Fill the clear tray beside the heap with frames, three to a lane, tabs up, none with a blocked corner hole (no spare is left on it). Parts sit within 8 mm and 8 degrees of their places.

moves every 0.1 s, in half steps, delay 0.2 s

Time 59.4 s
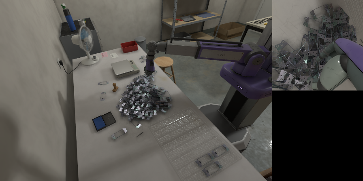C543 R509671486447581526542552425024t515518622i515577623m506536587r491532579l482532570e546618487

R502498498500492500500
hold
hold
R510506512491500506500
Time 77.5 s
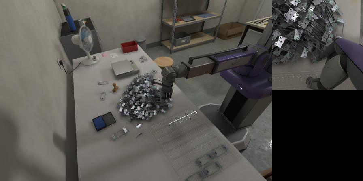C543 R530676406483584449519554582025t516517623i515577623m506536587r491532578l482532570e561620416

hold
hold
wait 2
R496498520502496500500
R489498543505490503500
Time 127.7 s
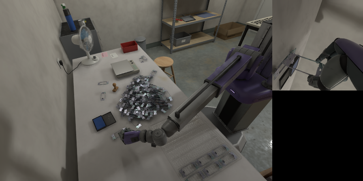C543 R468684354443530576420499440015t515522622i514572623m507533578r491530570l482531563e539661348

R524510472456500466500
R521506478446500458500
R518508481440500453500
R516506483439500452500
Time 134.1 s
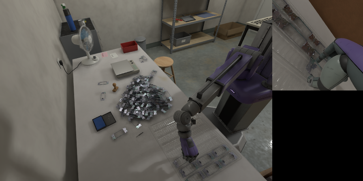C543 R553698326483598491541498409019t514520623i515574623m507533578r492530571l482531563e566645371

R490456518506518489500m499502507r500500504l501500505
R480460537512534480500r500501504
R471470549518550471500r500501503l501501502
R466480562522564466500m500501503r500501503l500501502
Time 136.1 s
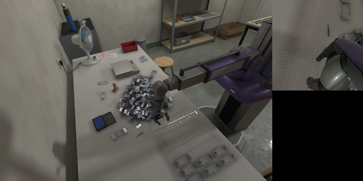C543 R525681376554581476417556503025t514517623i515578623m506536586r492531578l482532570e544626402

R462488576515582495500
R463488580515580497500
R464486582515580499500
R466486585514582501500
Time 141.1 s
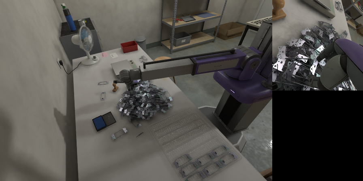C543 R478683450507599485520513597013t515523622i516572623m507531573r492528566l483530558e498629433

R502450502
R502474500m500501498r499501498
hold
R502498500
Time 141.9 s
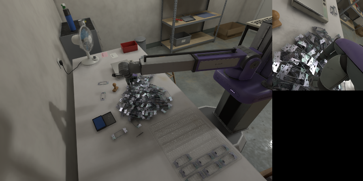C543 R478673450507599485520513597014t515523622i516572623m507532570r492529565l483531557e498620433

R500498463484482501500t501506499i500493500l500500501
R496496430471468500500t501505499i500494499m500500501
R496496403461458502500m500500503r500501499l500500502
R498496383454450505500t500504499i500495499m500500504r500501501l501500503
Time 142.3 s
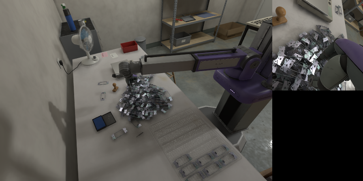C543 R478673443509597477509522597014t515523622i515572623m507532570r492529564l483531557e499619431

R502498374452446506500m500501504l501500504
R505498370451444508500i501496500m500501503r499500502l501500504
R509498371451444508500i501496500m500501503
R515498368448444512500t500504500r499500501l500501503
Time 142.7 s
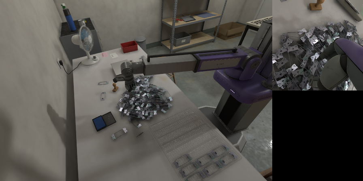C543 R478672419519587454477550584015t515522622i515572623m507533574r492529567l483531559e503617425

R521500370448446514500t500503500m500500502
R525502370450448516500m500500502
R530502369449450518500
R533504370449452520500t500505499i500495500r501500500l501500502
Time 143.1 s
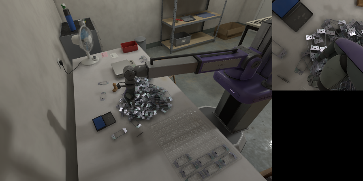C543 R481672393532571438447568550016t515522622i515572623m507533576r491530569l482531561e508620418

R539504373446454523500
R543506372443458527500
R546510377443462529500r499500500
R550512378440468532500
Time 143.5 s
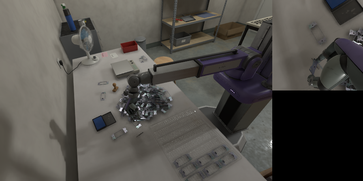C543 R488673368544554428427568507015t515522622i515572623m507533577r492530570l483531562e513629411

R552514380437472536500
R553518384434482541500
R549524394433494545500
R543530411435510546500
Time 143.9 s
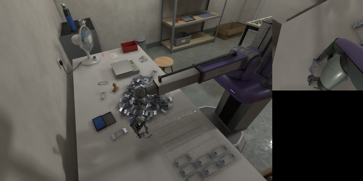C543 R498675344549535420416544468015t515522622i515572623m507533577r492530570l483531563e521646403

R532536433442522543500
R517538469460526533500
R506538499479524524500
R497528526503516517500
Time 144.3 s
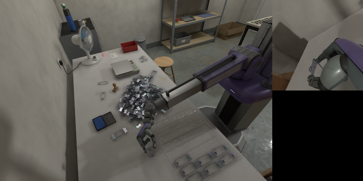C543 R503681330534515407406507467015t515522622i515572623m507533577r492530570l483531563e535669396

R492518537526508514500
R490508539548502514500
R493506535562500517500
R494504529570500519500
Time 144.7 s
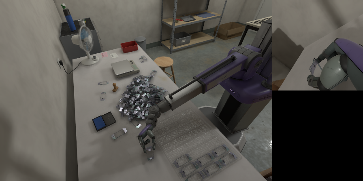C543 R501686335525530408403500474015t516522622i515571623m507533577r492530570l483531563e538668399

R494506527572500519500
R495508523572500519500
R495510523573500522500
R496514520573498522500
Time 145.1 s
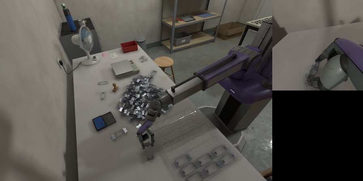C543 R500690341519570431403501474015t515522622i515571623m507533577r492530570l483531563e539653396

R496516518573498522500
R497520514574500520500
R498522512574500520500
R500524508572500519500
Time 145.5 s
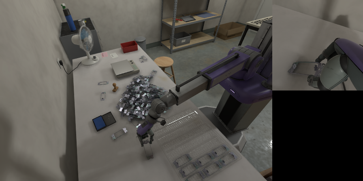C543 R499694346508596472404500474015t515522622i515571623m507533577r492530570l483531563e542644383

R501520506568500518500
R502502500556500516500
R503480496542500513500
R506454491525500507500
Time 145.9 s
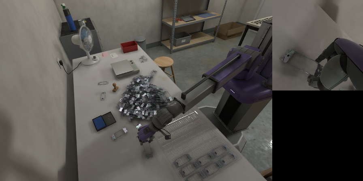C543 R498697348496599514403500474015t515522622i515571623m507533577r492530570l483531563e546644367

R506438491
R506440491
R503456495
R503476496
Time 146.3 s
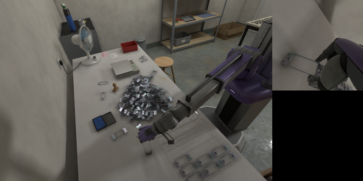C543 R498688347493597525403500474015t515522622i515571623m507533577r492530570l483531563e548637361

hold
hold
hold
R515494495496506499500
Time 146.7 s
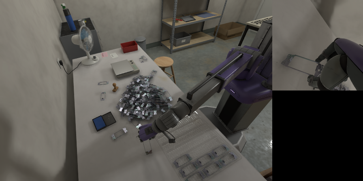C543 R499685346493597525403500474015t515522622i515571623m507533577r492530570l483531563e548635360

R536488485490516498500
R568480469482532496500
R593476458477544495500
R614478454475554495500
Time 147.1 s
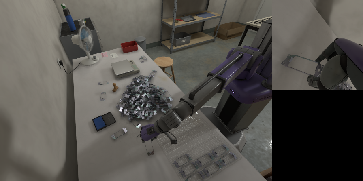C543 R505684343497598520401500484015t515522622i515571623m507533577r492530570l483531563e553633358

R626482457475560495500
R632490464475564495500
R634496473476566497500
R636506484480570500500
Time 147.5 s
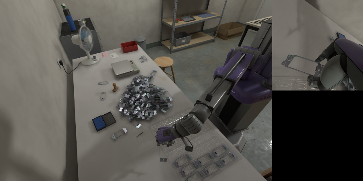C543 R528680334504600502402503521015t515522622i515571623m507533577r492530570l483531563e571629349

R637512492483572503500
R640522505489572506500
R636530516492570509500
R631536528495568513500
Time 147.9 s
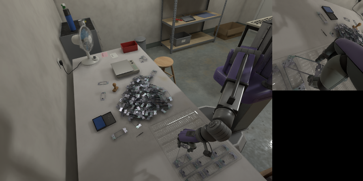C543 R553683331499599489422506562015t515522622i515571623m507533577r492530570l483531563e592631343

R618538533499562516500
R591532533503548513500
R560524525504534509500
R530512514
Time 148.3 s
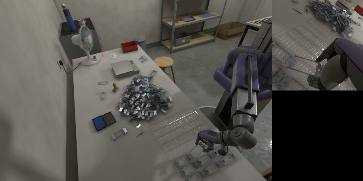C543 R573689336485598490449502586015t515522622i515571623m507533577r492530570l483531563e608637341

hold
R502500502500502498500
hold
hold
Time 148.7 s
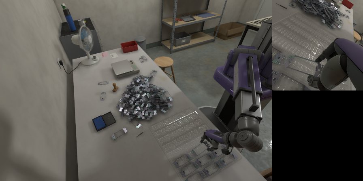C543 R579691338482598493459499591015t515522622i515571623m507533577r492530570l483531563e614641340

R500508502
R500518502498500502500
R499530504497500504500
R499532504
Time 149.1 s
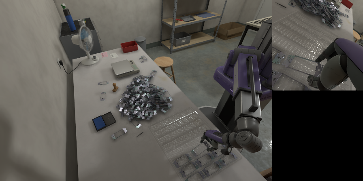C543 R579693338482598493460499591015t515522622i515571623m507533577r492530570l483531563e613642340

R502526502499500504500
R502516502
R502508502
hold
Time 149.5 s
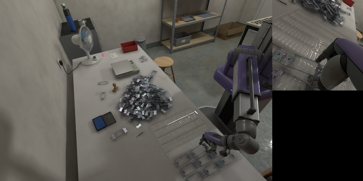C543 R579698338479598492460499591015t515522622i515571623m507533577r492530570l483531563e615647341

hold
hold
Rt499502500i500498500
R500496502t500499500i500499500l500500501
Ri500501500l500500501
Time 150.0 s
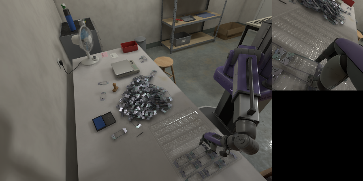C543 R579699338479598492460499591016t515522622i515571623m507533577r492530570l483531563e615647341

R502494502l501500500
Rt501500500i500502500l501500500
R500494502t500499500i500502500
R500486502t500495500i500505500r500500501
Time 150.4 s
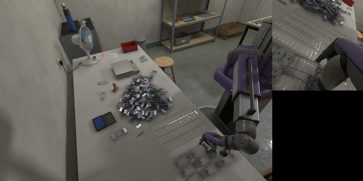C543 R579698338479598492460499591018t515520622i515573623m507533577r492530570l482531563e615647341

R497474504i500506500m500501503r500501503l500501502
R488462510498502498500t500497500i500504500m500502507
R469456520499504496500t501500500i500501500m500502507r500501503l500500502
R441460537499508494500t500502500r500501503l500501502
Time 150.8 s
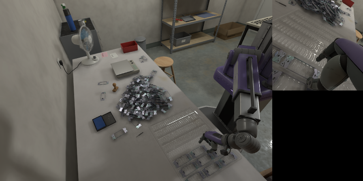C543 R578694339480598492460499592025t515516622i515578623m507534581r492530573l482531564e614643342

R417470556498512491500m499501503r500501503l500501502
R400480569496516489500t500501500i500499500r500500503l500501505
R396484578496518489500
R396484584496516489500m500501501l500500504
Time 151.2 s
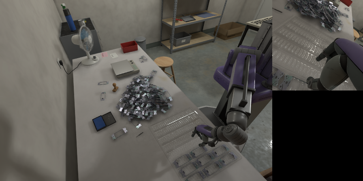C543 R564688348485599491467503594024t515518622i515578623m506536586r492531576l482532567e598637349

R399484591496516491500
R405486594496516491500
R408488599496516491500
R413486604495516493500
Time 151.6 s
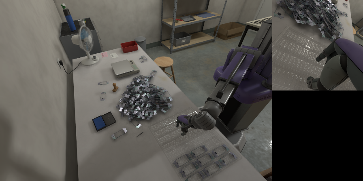C543 R545686365492599490478508597024t515518622i515577623m506536587r492531578l482532570e577633362

R416486609493516492500
R422486610493516492500
R427486613493514492500
R433486617493514494500
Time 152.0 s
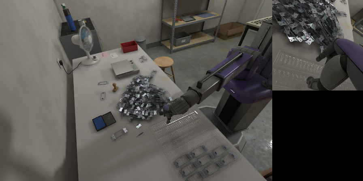C543 R529683385497599486489514598024t515518622i515577623m506536587r492531578l482532570e558630379

R438486620493514494500
R443486623493514494500
R447486624493514494500
R453488627493514496500
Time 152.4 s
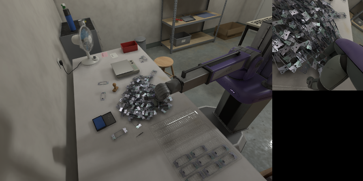C543 R517681407500598481499519598024t515518622i515577623m506536587r492531578l482532570e544627400

R459488628493514496500
R465488629495514497500
R468486630495514497500
R474486632493512496500
